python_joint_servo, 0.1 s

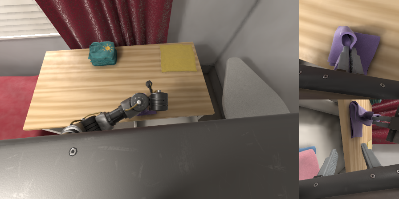R joints -9 22 -99 102 83 -11 -85, 213 -83 906, 88 22 -41, 39 13 91, 53. L joints 23 -1 -65 94 -29 -110 91, 403 -10 935, 42 26 -87, 6 -96 -26, 5. Torso joints 944. Base. Camera 109 -6 1616, 40 -4 -91, -9 -100 0
right.servo_j([-0.165, 0.376, -1.735, 1.776, 1.457, -0.186, -1.483])
right.gripper.move(0.053)
left.servo_j([0.395, -0.022, -1.132, 1.636, -0.514, -1.919, 1.588])
left.gripper.move(0.005)
torso.move(0.944)
base.move(0.000, 0.000, 0.000)

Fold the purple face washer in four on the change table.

left.servo_j([0.432, -0.073, -1.198, 1.510, -0.500, -1.887, 1.639])
left.gripper.move(0.004)
